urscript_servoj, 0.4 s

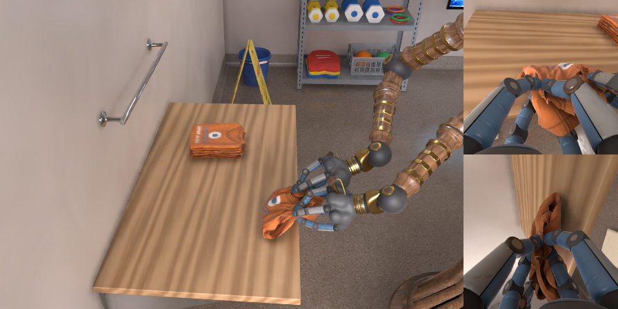R joints 56 51 -129 111 -31 -62 -37, 671 -80 83, 90 17 -41, -40 70 -59, 3, tips 0 -7 180, 17 3 179, 2 15 181, -16 1 180. L joints -88 60 131 109 32 -51 41, 672 32 83, 88 -22 -41, 16 -69 70, 3, tips 0 14 179, 12 2 180, -2 -9 180, -14 -2 179. Torso joints 455. Base. Camera 784 1135 1080, 7 -82 -57, -100 -6 -3
servoj([0.9744, 0.8982, -2.2553, 1.9312, -0.5420, -1.0839, -0.6491]) # right
rq_move(251) # right
set_thumb([0.000, -0.007, 0.180]) # right
set_index([0.017, 0.003, 0.179]) # right
set_middle([0.002, 0.015, 0.181]) # right
set_ring([-0.016, 0.001, 0.180]) # right
servoj([-1.5407, 1.0412, 2.2901, 1.9025, 0.5498, -0.8870, 0.7221]) # left
rq_move(250) # left
set_thumb([0.000, 0.014, 0.179]) # left
set_index([0.012, 0.002, 0.180]) # left
set_middle([-0.002, -0.009, 0.180]) # left
set_ring([-0.014, -0.002, 0.179]) # left
set_torso([0.455])
set_base([0.000, 0.000, 0.0000])

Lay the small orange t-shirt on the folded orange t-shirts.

servoj([0.9661, 0.9120, -2.2339, 1.9492, -0.4946, -1.0932, -0.6712]) # right
rq_move(255) # right
set_thumb([0.000, 0.020, 0.161]) # right
set_index([-0.018, 0.000, 0.154]) # right
set_middle([0.000, -0.023, 0.152]) # right
set_ring([0.020, 0.000, 0.153]) # right
servoj([-1.5248, 1.0620, 2.2768, 1.9214, 0.5018, -0.9011, 0.7431]) # left
rq_move(255) # left
set_thumb([0.000, -0.012, 0.162]) # left
set_index([-0.024, 0.000, 0.152]) # left
set_middle([0.000, 0.029, 0.151]) # left
set_ring([0.021, 0.000, 0.153]) # left
set_base([0.000, 0.000, -0.0002])
